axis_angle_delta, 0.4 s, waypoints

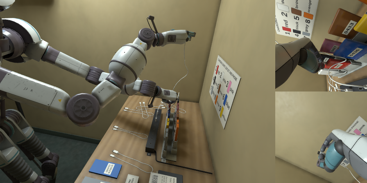R 966 81 629, 70 71 -1, 71 -70 -1, 2, tips 25 41 133, 27 72 135, 9 56 78. L 935 123 184, 29 61 -73, -96 21 -21, 0, tips 21 -47 153, 24 -69 155, 9 -56 78. Base. Camera 611 -797 718, 9 89 -44, 100 -10 2

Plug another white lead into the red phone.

right position: 0.1 0.0 0.0; gripper: 0.0; thumb: 0.1 0.8 -0.3; index: 0.1 -0.8 -0.4; middle: 0.0 0.0 0.0
left position: -0.2 0.2 -0.2; rotation: 0.24 0.97 0.00 0.5; gripper: 0.0; thumb: 0.2 -1.5 -0.5; index: 0.3 1.5 -0.6; middle: 0.0 0.0 0.0
base: 0.0 0.0 0.0
